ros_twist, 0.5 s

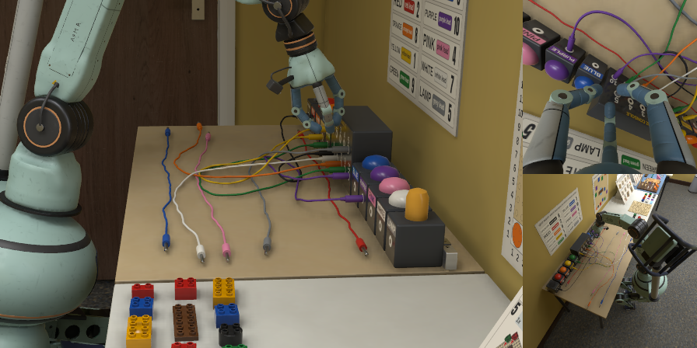R 446 -285 891, 32 -12 -94, 30 96 -2, 26, tips 0 -21 146, 18 10 146, -18 11 146. Base. Camera -372 -1710 1292, 41 86 -29, 90 -43 1

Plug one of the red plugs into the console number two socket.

twist: {linear: {x: -0.050, y: -0.118, z: 0.004}, angular: {x: 0.23, y: -0.02, z: -0.67}}
gripper: {position: 0.026}
thumb: {thumb_x: 0.000, thumb_y: 0.000, thumb_z: 0.000}
index: {index_x: 0.000, index_y: 0.002, index_z: 0.000}
middle: {middle_x: 0.000, middle_y: 0.000, middle_z: 0.000}
cmd_vel: {linear: {x: 0.000, y: 0.000}, angular: {z: 0.000}}
